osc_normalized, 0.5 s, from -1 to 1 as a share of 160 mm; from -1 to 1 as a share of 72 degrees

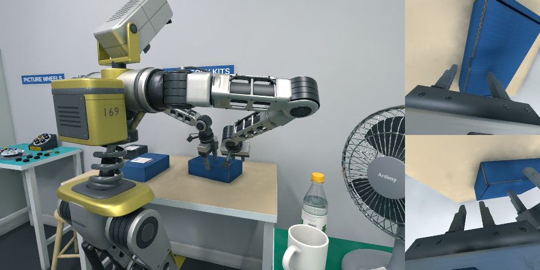R 441 -234 134, 76 15 -63, -19 98 0, 31. L 466 -90 85, 31 -2 -95, 95 -5 31, 68. Base. Camera -439 -567 415, 85 49 -19, 50 -87 -1

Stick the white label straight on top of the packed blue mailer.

[0.353, 0.269, 0.072, -0.021, 0.236, -0.086, 0.44, -0.002, 0.301, 0.453, -0.002, -0.036, 0.006, -0.24, 0.000, 0.000, 0.000]
